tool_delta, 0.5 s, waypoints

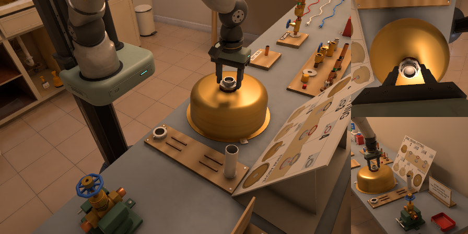R 133 451 658, 0 100 0, -80 0 59, 59. Camera 584, -7 67 74, 100 10 0

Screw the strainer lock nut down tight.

R499499500500500634491
